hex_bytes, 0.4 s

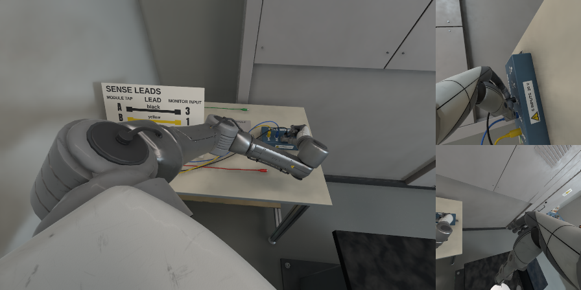R 450 148 161, 0 100 0, 72 0 70, 104, tips 9 -10 133, 25 112 135, 7 113 135, -11 113 131. L 302 646 588, -53 56 64, -76 3 -65, 0, tips 18 -38 122, 19 -61 123, 7 -48 68, -11 -47 60. Base. Head 46 51. Camera 706, 0 77 63, 100 0 0

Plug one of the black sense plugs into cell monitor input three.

801804802800800800000800800800800800800800800800800800800800800800800800800F867FD8138017FD7D8806800800800800800800800800800800800
